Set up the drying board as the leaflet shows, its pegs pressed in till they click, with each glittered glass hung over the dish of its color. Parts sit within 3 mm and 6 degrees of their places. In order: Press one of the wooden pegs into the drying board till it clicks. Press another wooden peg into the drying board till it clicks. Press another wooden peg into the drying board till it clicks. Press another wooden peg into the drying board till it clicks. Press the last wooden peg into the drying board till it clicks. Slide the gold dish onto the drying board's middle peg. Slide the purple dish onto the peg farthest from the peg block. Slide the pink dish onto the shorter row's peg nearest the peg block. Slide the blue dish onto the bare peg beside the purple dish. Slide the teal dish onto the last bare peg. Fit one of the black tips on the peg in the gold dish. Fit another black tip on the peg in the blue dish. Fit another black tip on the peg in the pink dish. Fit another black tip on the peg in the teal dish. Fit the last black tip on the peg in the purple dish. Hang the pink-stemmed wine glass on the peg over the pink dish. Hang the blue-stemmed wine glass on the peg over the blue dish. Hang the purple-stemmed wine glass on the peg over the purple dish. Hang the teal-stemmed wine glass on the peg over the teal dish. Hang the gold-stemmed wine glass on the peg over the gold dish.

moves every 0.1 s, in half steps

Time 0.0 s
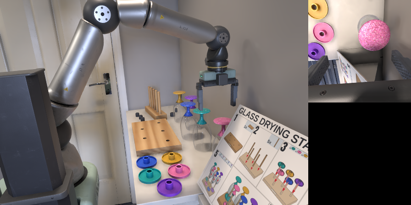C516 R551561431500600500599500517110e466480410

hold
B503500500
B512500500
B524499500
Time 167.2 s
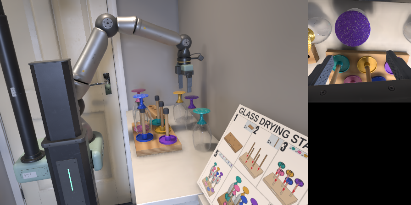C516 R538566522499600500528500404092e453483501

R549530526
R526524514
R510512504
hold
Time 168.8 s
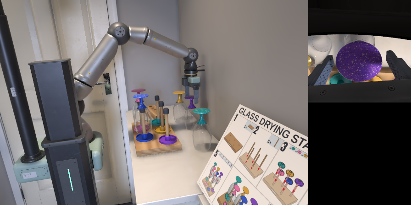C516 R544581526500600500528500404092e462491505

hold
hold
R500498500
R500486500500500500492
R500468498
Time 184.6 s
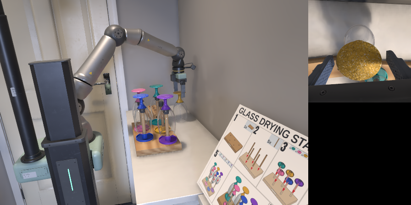C516 R532581556500600500528500404091e456492518

hold
hold
R500498500500500500474
hold
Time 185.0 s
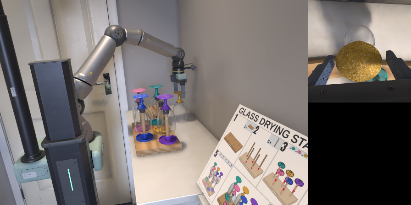C516 R532581556500600500528500404077e456492518

R500500500
hold
R500494500
R500480500500500500492
R500458500
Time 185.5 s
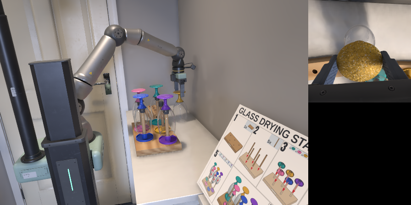C516 R532580556500600500528500404071e456492518

R500434498
R499416494
R497406483
R495406469
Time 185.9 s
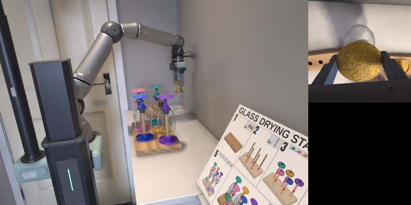C516 R532562554500600500527500404071e452488514

R493414452
R492424438
R488436425
R485446417
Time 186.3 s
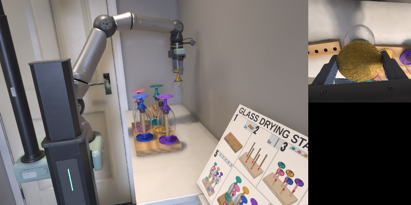C516 R530545541500600500528500404071e447481506

R482454410
R476458411
R469458414
R458458420
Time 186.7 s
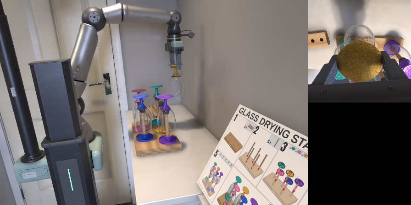C516 R524536522500600500527500404071e438474495

R442460430
R430464442
R425474460500500500500
R433490475
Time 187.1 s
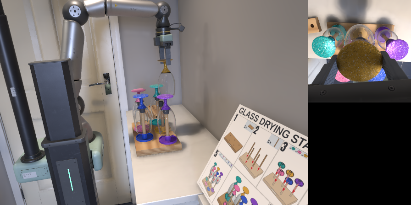C516 R510529508500600500527500404071e423468484

R456508487
R479516495
hold
R498500500
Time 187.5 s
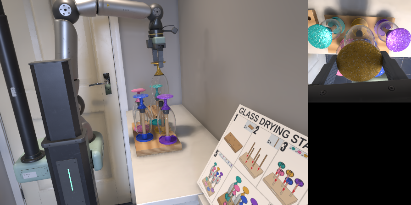C516 R504531506500600500528500404071e417467480

hold
hold
R500514502
R500532502
R500552502
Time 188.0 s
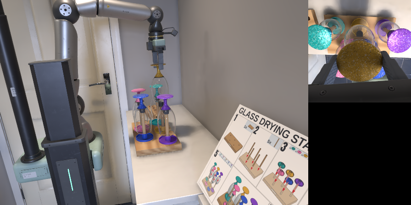C516 R504534507500600500527500404071e417467480

R500566500
R500572500
R500572500
R500572500
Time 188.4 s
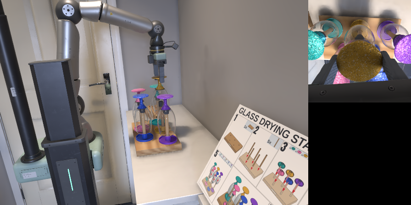C516 R504550507500600500527500404071e420468482

R500568500
R500554500
R500538500
R500526500
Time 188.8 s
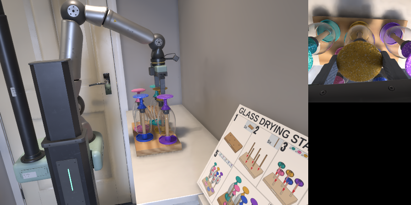C516 R504563507500600500527500404071e423468485

R500514500
hold
R498502500
hold
hold
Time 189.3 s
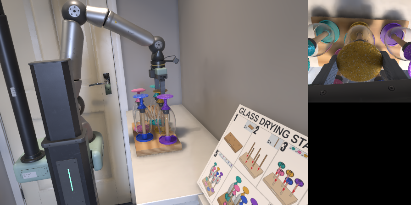C516 R504565507500600500527500404071e424469485

R500498500
hold
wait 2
R500500500500500500520
hold
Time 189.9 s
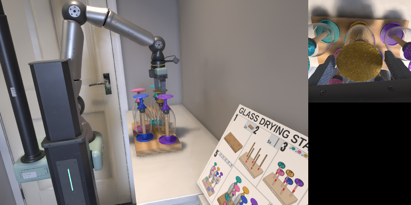C516 R504565507500600500527500404086e424469485

hold
hold
R500496500
R500486500
R500468500
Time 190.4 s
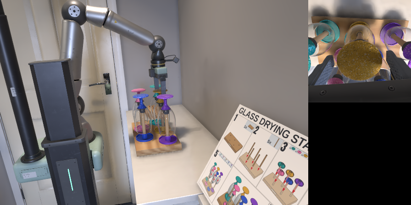C516 R504563507500600500527500404091e424468485

R498444500
R494426499
R482416497
R472416496
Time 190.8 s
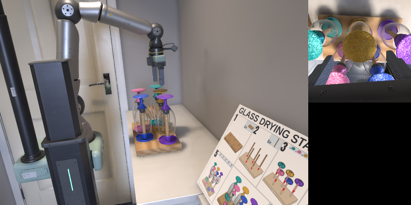C516 R502548507500600500527500404091e418467481

R464424494
R464438494
R472456498
R484474499
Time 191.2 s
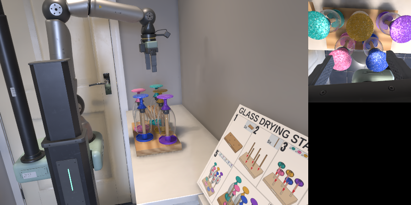C516 R495534505500600500527500404091e410466474

R494490499
hold
hold
hold
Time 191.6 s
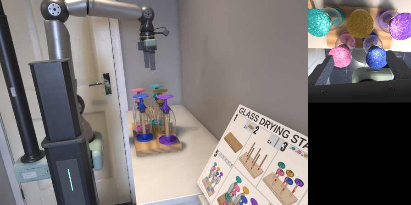C516 R494532505500600500527500404091e409466474

hold
hold
hold
hold
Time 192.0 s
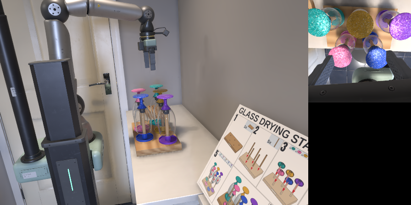C516 R494532505500600500527500404091e409466474

hold
hold
hold
hold
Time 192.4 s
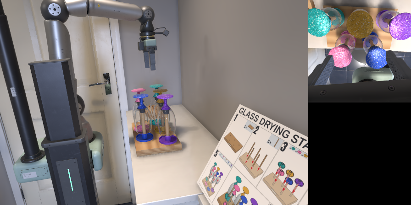C516 R494533505500600500527500404091e409466474

done
